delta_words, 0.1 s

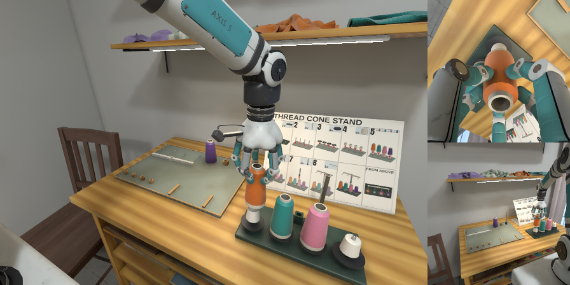R 100 286 420, 0 100 0, 67 0 74, 40, tips 0 -25 146, 26 -8 146, 17 24 147, -17 24 146, -25 -8 147. Base. Camera 490, -1 42 91, 100 3 0

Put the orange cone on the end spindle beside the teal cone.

R left 2 down 18 near 2 tipleft 1 close 15t500508496i489503495m491489494r506492496l512504494 B500500500
